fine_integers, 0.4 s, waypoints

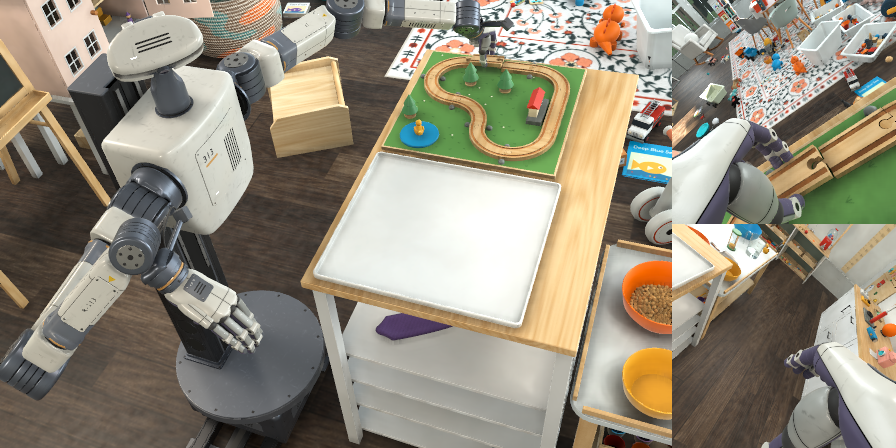R 356 -395 1073, 0 0 -100, 100 0 0, 96, tips 15 -12 123, 21 106 124, 4 106 125, -13 107 122, -28 104 102. L 511 790 841, 7 1 -100, -2 -100 -2, 35, tips 16 -22 124, 23 -72 125, 7 -72 125, -10 -43 56, -22 -42 50. Base. Camera 920 -946 2069, -34 60 -72, 92 37 -13
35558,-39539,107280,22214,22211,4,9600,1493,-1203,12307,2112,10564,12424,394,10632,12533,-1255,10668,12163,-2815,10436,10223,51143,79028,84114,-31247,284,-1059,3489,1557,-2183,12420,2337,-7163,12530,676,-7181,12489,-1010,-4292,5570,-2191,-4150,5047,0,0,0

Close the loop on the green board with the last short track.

35569,-39542,107275,22216,22207,3,9600,1492,-1200,12307,2113,10562,12425,393,10631,12533,-1256,10666,12164,-2815,10434,10224,51198,79056,83975,-31252,147,-1053,2042,1556,-3884,12020,2337,-6264,12330,640,-6327,12226,-1023,-4316,5558,-2112,-4065,5117,-4,-19,1
